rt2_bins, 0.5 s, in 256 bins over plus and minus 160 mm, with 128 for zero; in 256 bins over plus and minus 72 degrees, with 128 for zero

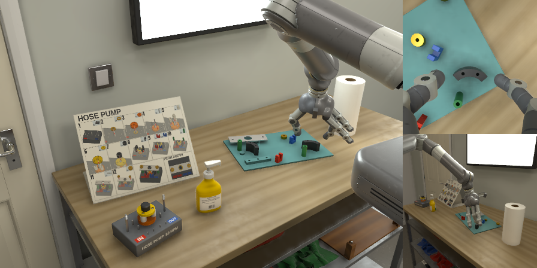R 617 -161 908, 20 -19 -96, -68 -73 0, 74, tips 0 -50 176, 30 124 157, 0 47 178, -30 124 157. Base. Camera -308 716 1535, 80 -38 -46, -44 -90 -1

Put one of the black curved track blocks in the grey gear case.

0 127 128 119 128 128 128 131 128 128 128 128 128 128 128 128 128 128 128 128 128 128 128
